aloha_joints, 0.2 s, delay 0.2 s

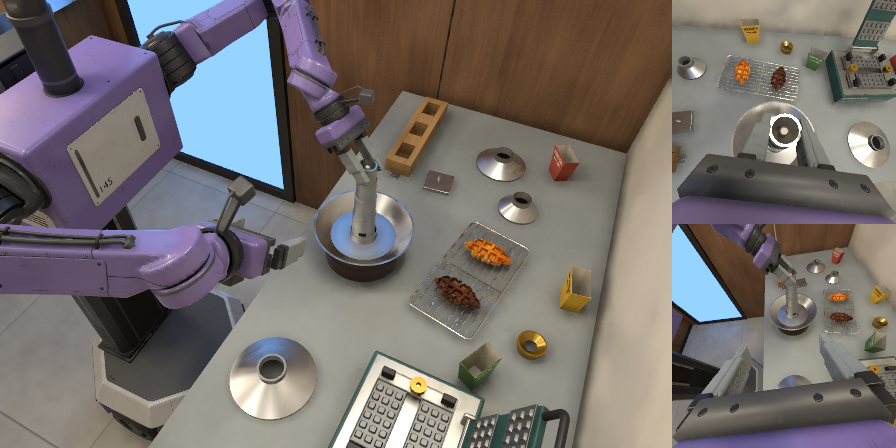R joints 147 40 35 93 21 -70 118, 523 -112 371, 2 79 -61, 100 1 4, 94. L joints 122 60 65 119 55 66 34, 569 191 265, 65 -16 -74, -24 -97 0, 37. Torso joints 699. Base. Camera 815 -514 956, -27 60 -75, 91 41 0
[2.138, 1.046, 1.142, 2.081, 0.968, 1.151, 0.598, 0.39, 2.570, 0.696, 0.613, 1.632, 0.375, -1.230, 2.055, 1.00, 0.699, 0.000, 0.000, 0.000]

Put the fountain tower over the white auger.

[2.134, 1.046, 1.139, 2.082, 0.964, 1.147, 0.602, 0.00, 2.569, 0.696, 0.614, 1.631, 0.375, -1.230, 2.055, 1.00, 0.699, 0.000, 0.000, 0.000]
